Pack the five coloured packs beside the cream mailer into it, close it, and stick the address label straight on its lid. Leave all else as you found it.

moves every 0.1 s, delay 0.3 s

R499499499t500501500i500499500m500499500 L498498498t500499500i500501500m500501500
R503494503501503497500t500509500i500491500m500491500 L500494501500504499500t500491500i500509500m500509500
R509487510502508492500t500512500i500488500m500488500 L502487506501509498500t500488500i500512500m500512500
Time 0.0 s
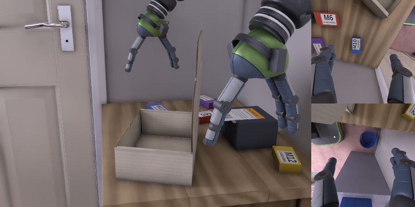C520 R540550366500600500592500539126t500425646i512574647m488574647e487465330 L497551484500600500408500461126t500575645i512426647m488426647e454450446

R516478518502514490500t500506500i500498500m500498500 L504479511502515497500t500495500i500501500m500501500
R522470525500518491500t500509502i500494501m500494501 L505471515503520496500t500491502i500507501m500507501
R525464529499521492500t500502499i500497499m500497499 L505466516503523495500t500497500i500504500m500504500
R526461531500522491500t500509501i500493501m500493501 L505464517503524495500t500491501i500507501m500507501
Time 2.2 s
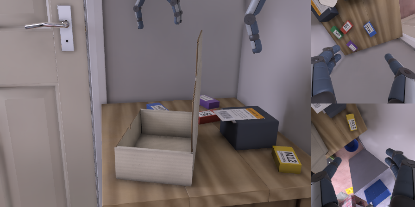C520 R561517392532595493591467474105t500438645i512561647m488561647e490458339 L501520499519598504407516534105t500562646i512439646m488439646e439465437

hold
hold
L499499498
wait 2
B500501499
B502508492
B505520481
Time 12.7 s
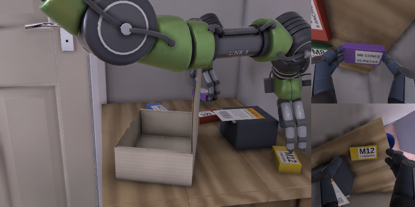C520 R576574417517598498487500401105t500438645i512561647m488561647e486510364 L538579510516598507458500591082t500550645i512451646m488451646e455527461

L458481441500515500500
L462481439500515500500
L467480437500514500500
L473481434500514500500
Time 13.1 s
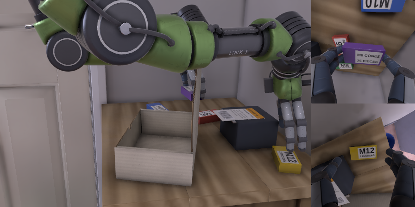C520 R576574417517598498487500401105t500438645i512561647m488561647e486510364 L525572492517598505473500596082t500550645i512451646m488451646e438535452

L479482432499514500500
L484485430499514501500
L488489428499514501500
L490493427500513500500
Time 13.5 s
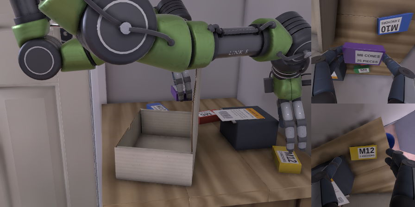C520 R576574416517598498487500401105t500438645i512561647m488561647e486510364 L517567472518598503488500599082t500550645i512451646m488451646e427538446

L491499427500513500500
L490503429499513500500
L491505437499512500500
L492506449499510500500
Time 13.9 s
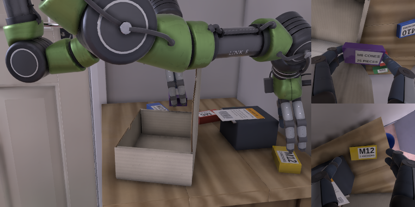C520 R576574416517598498487500401105t500438645i512561647m488561647e486510364 L514564446518598500504499600082t500550645i512451646m488451646e423539443

L494505467
L497503482500504500500
hold
L499499498
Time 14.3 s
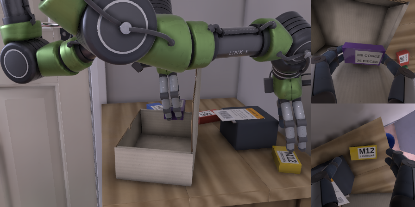C520 R576574416517598498487500401105t500438645i512561647m488561647e486510364 L512566431518598498514500599082t500550645i512451646m488451646e422539441

hold
L499499500499500500500
hold
hold
R498511500t500503500i500497500m500497500 L499515498
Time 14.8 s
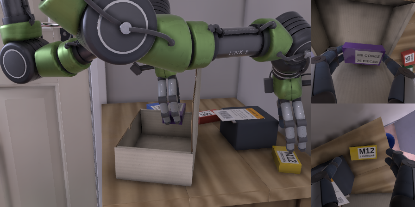C520 R576574416517598498487500401105t500438645i512561647m488561647e486510364 L512566430518598498515500599082t500550645i512451646m488451646e422539441

R498522500t500504501 L499531497
R498530499t500502500i500498500m500498500 L499547497
R499531499t500503500i500498500m500498500 L499552498
R499530499i500497500m500497500 L499547499
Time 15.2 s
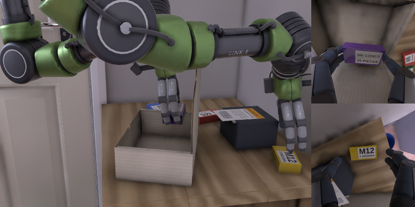C520 R576576416517598498487500401102t500439645i512559647m488559647e486509364 L512568430518598497515500599082t500550645i512451646m488451646e421539442

R499526500t500510500i500489500m500489500 L499537499t500492500i500507500m500507500
R498518499t500502500i500498500m500498500 L499523500t500497500i500502500m500502500
Rt500507500i500495500m500495500 Lt500501500i500499500m500499500
Ri500499500m500495500 Lt500502500i500498500m500498500
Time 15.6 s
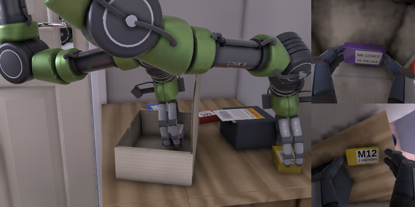C520 R576586416517598498487500401096t500443646i512556647m488556647e489506365 L512584430517598497515500599082t500550645i512451646m488451646e419539442

Ri500501500m500495500 Lt500503500i500497500m500497500
Rt500501500i500499500m500499500 Lt500504500i500496500m500496500
Rt500505500i500495500m500496500 Lt500504500i500496500m500496500
Rt500509500i500492500m500493500
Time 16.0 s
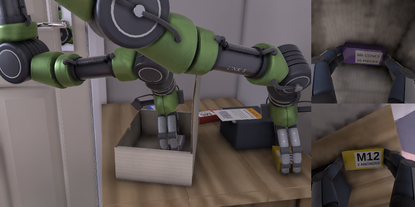C520 R576589416517598498487500401085t500449646i512552647m488551646e490505366 L512588430517598497515500599087t500553645i512449646m488449646e418539443

Rt500511500i500492500m500491500 Lt500501500
R499499500t500511500i500491501m500490501
Rt500511500
Ri500490500m500490500
hold
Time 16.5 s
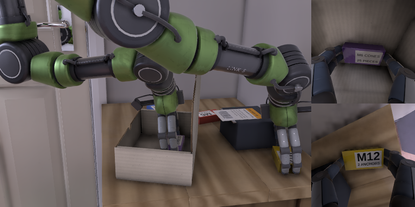C520 R576589416517598497487500401083t500450645i512551646m488551646e490504366 L512588430517598497515500599095t500557645i512445646m488445646e418539443

hold
L499499499
R498497499 L499497499
R497484498 L499484499
R492472494501500500500 L499469500
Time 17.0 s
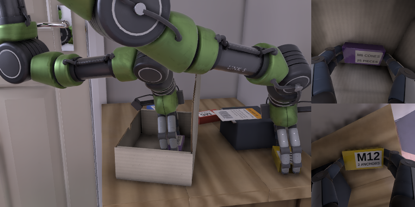C520 R576589416517598497487500401082t500451645i512550647m488550646e491504366 L512588430517598497515500599095t500557645i512445646m488445646e418539443

R479470484502500500500 L499453500
R464476471503500500500 L499444502
R453483459 L504451517500499502500
R450487450502500500500 L509465537499497504500t500502500i500498500m500498500
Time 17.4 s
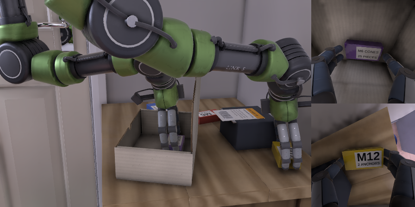C520 R575583415517598498487501401082t500451645i512550647m488550646e485511363 L512581430518598497515501599095t500557645i512445646m488445646e419539442

R451489445502500500500 L514480556498496506500t500505500i500494500m500494500
R452490442 L516489566498495506500t500505500
R454490440501500501500 L515494571498495506500
R455490439 L512496572498494505500m500499500
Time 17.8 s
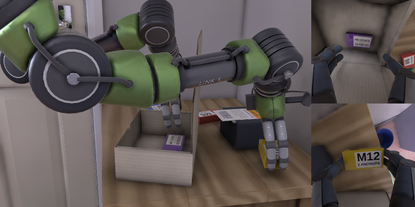C520 R560579401517598501487503401082t500451645i512550647m488550646e468527352 L514568438514599496513502599099t500559646i512442646m488442646e423539442

R456490439 L511497572498494504500
R455490439 L510498572499493504500
R453489441 L514501571499491503500
R451489444500500500500 L520504567500489501500
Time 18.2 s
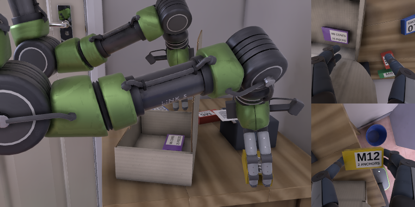C520 R547576381517599502487504401082t500451645i512550647m488550646e452535342 L518567461509599493507506600105t500562646i512439646m488439646e430537445

R445487453 L533509551501486499500
R440485463 L548512532503484497500
R436481483500500499500 L560513514505482496500
R436478504499500499500 L567511504506482495500
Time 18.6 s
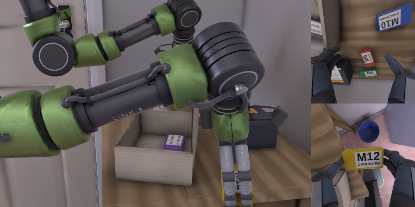C520 R529573362517599503487505401082t500451645i512550647m488550646e436539336 L526568483507599493494507600105t500562646i512439646m488439646e439535451

R442478527499500498500 L569509502506481495500
R450479544498500499500 L569507503505481495500
R461483557499501499500 L562505502504483495500
R470488565499501500500 L552504499504486496500
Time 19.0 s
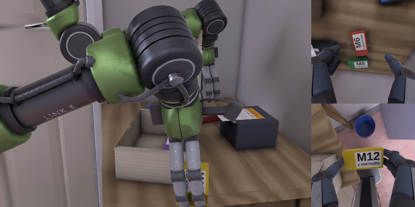C520 R512567361518598502487504401082t500451645i512550647m488550646e418539335 L544572486511599500477503597105t500562646i512439646m488439646e457527454

R480493570 L534503497503491497500
R486498573500501500500 L518501497502495498500
R491502575500501501500
R495504576
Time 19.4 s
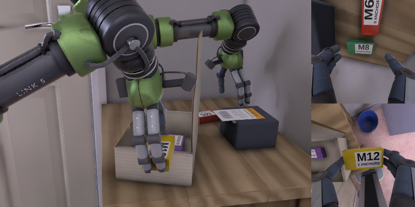C520 R501563380519598500486502401082t500451645i512550647m488550646e414539331 L562574487515599506461500592105t500562646i512439646m488439646e475514455

R497506576500501501500
R498506575499500501500
R498506568
R497504557
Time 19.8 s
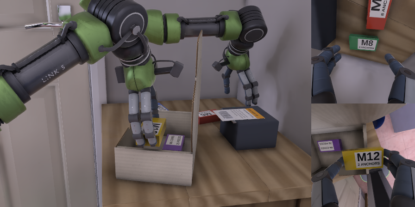C520 R499564403518598499485501401082t500451645i512550647m488550646e423539335 L564574487516598507459500591105t500562646i512439646m488439646e477513454

R498502538500500500500
R498500521
hold
hold
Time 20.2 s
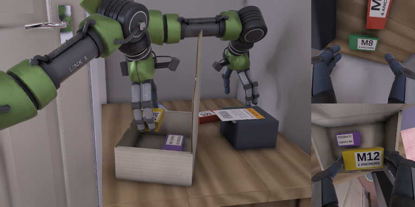C520 R498566423517598497485500401082t500451645i512550647m488550646e432539344 L564574487516598507459500591105t500562646i512439646m488439646e476513454

hold
hold
hold
hold
R499499499 L500498500
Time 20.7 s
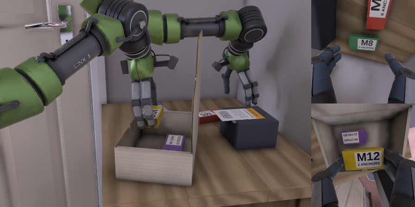C520 R498566425517598497485500401082t500451645i512550647m488550646e433538346 L564574487516599507459500591105t500562646i512439646m488439646e476513454

hold
hold
L499499500
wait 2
R499515499 L499510499t500499500i500501500m500501500
R499532499 L498521499t500495501i500504501m500504501
R499547498 L499529499t500498500i500503500m500503500
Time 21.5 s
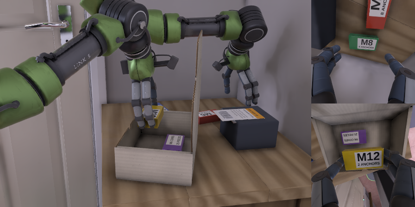C520 R498566425517598497485500401082t500451645i512550647m488550646e433538346 L564574487516598507459500591105t500562646i512439646m488439646e477512454

R499552498 L499531499t500497500i500503500m500503500
R499547499 L499530499i500502500m500502500
R499537499t500508500i500493500m500493500 L498526499t500490500i500510500m500510500
R498523499t500503500i500498500m500498500 L498518499t500499500i500502500m500502500
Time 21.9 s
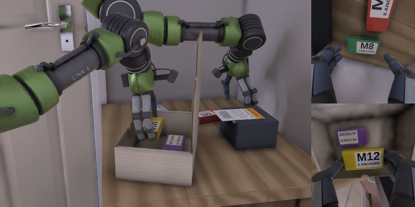C520 R498578424517598497485500401082t500451645i512550647m488550646e431539343 L564582487516599507459500591099t500559646i512442647m488443647e478511455

Rt500499500i500501500m500501500 Lt500495500i500505500m500505500
Rt500498500i500502500m500502500 Lt500496500i500505500m500505500
Rt500497500i500503500m500503500 Lt500496500i500505500m500504500
Rt500496500i500504500m500504500 Lt500500499i500501500m500501500
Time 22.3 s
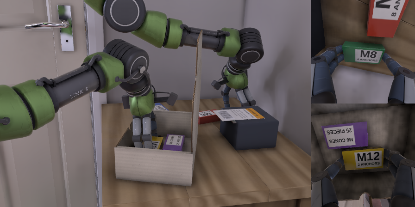C520 R498588424517598497485500401085t500449645i512552647m488552646e430539342 L564589487516599507459500591087t500553646i512448647m488448647e480509455

Rt500495500 L499499500t500496500i500503500m500503500
Lt500491500i500506500m500506500
Rt500498500 Lt500489500i500507500m500507500
Li500508500m500507500
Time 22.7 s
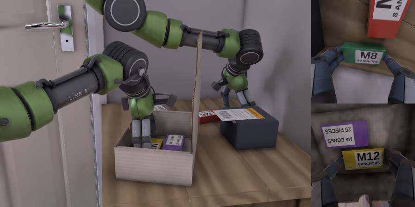C520 R498588424517598497485500401093t500445645i512555647m488555646e430539342 L564589487516599507459500591085t500552645i512449647m488450647e480509455

Lt500489500i500510500m500510500
hold
hold
hold
hold
R500500501
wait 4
R499483499
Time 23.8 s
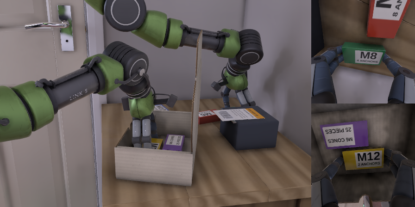C520 R498588425517598497485500401095t500443645i512556647m488556646e430539342 L564589487516599507459500591082t500550645i512450646m488450647e480509455

R499466499
R499447499
R498439498498498499500 L499496499
R497451494494493497500 L498484499500501500500
R496469489490487495500 L497471499500503500500
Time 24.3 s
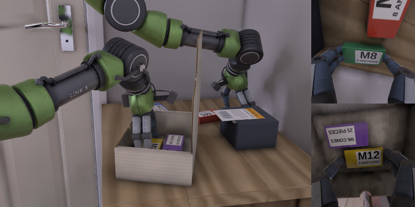C520 R498583425517598498485500401095t500443645i512556647m488556646e430539343 L564589487516599507459500591082t500550645i512450646m488450647e480509455

R495486486487483493500 L492470498499509501500
R494494485486481492500t500504500i500496500m500495500 L486477498498516502500
R494497485486480492500t500512500i500488500m500487500 L480486498497521503500
R495498485486479492500t500512500i500488500m500487500 L477491500497524503500
